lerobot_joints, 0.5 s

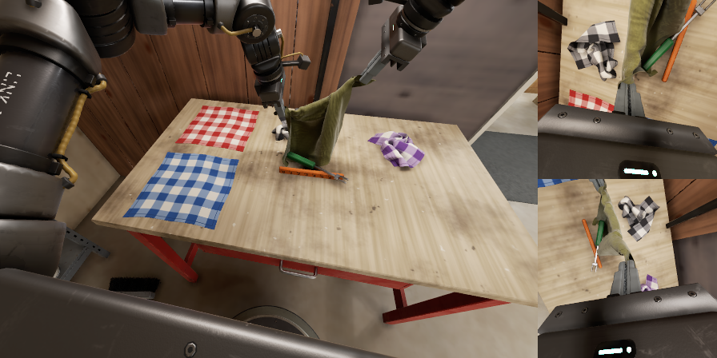R joints 126 18 -112 73 -63 31 64, 660 -123 1119, 29 30 -91, 96 -4 29, 2. L joints 116 11 -116 76 -57 20 71, 667 78 998, 27 -22 -94, -96 -4 -27, 2. Torso joints 648. Base. Camera 126 14 1339, 63 12 -77, 18 -98 0
{"right_j1.pos": 125.8, "right_j2.pos": 17.6, "right_j3.pos": -111.7, "right_j4.pos": 73.3, "right_j5.pos": -63.3, "right_j6.pos": 30.6, "right_j7.pos": 63.8, "right_grip.pos": 2, "left_j1.pos": 116.0, "left_j2.pos": 11.3, "left_j3.pos": -115.5, "left_j4.pos": 75.8, "left_j5.pos": -56.9, "left_j6.pos": 20.3, "left_j7.pos": 71.2, "left_grip.pos": 2, "t1.pos": 647.7, "forward.pos": 0.0, "left.pos": 0.0, "turn_left.pos": 0.0}

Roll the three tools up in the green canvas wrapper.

{"right_j1.pos": 128.4, "right_j2.pos": 17.0, "right_j3.pos": -113.1, "right_j4.pos": 74.3, "right_j5.pos": -65.4, "right_j6.pos": 28.7, "right_j7.pos": 63.4, "right_grip.pos": 0, "left_j1.pos": 120.3, "left_j2.pos": 9.9, "left_j3.pos": -115.4, "left_j4.pos": 75.8, "left_j5.pos": -60.6, "left_j6.pos": 20.4, "left_j7.pos": 71.2, "left_grip.pos": 0, "t1.pos": 647.7, "forward.pos": -0.1, "left.pos": 0.0, "turn_left.pos": 0.0}
